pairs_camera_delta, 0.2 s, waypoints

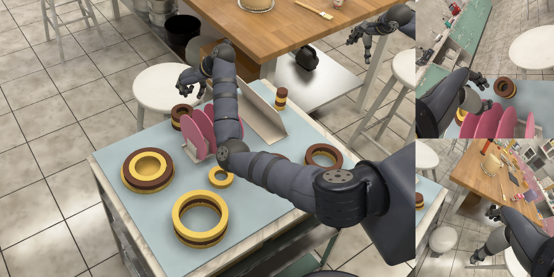R 530 -308 1456, 0 67 74, -31 -70 64, 96, tips 15 -12 123, 21 106 124, 4 106 125, -13 107 122, -28 104 102. L -52 -152 1406, -2 68 74, 94 26 -21, 29, tips 15 -25 124, 24 -69 125, 6 -69 125, -10 -40 66, -22 -39 59. Base. Camera 1128, 0 -67 -74

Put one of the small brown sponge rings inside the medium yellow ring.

R: position x=-1 y=+0 z=-1 thumb thumb_x=+0 thumb_y=+0 thumb_z=+0 | L: position x=-15 y=+28 z=+76 rotation rx=+0.1 ry=-2.7 rz=-4.6 thumb thumb_x=+0 thumb_y=+1 thumb_z=+0 middle middle_x=+0 middle_y=+1 middle_z=+0 ring ring_x=+0 ring_y=+0 ring_z=+0 little little_x=+0 little_y=+0 little_z=+0 | base forward=+0 left=+0 turn_left=+0.0
